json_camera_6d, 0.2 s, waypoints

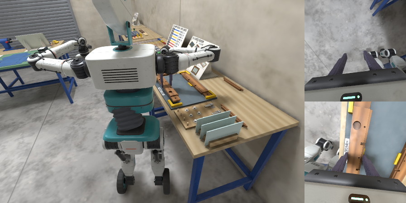R 109 -128 1172, 8 83 56, 96 -22 19, 58. L -480 -210 1207, 7 81 58, 100 -3 -8, 68. Base. Camera 629, -7 -81 -58
{"right": {"position": [0.109, -0.128, 1.172], "rotation": [-0.275, -0.517, 0.811, 0.958, -0.218, 0.185], "gripper": 0.058}, "left": {"position": [-0.480, -0.210, 1.207], "rotation": [0.049, -0.586, 0.809, 0.996, -0.031, -0.082], "gripper": 0.068}, "base": [0.000, 0.000, 0.000]}

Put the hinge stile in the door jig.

{"right": {"position": [0.110, -0.124, 1.175], "rotation": [-0.274, -0.517, 0.811, 0.958, -0.218, 0.185], "gripper": 0.048}, "left": {"position": [-0.480, -0.210, 1.207], "rotation": [0.049, -0.586, 0.809, 0.996, -0.035, -0.085], "gripper": 0.068}, "base": [0.000, 0.000, 0.000]}
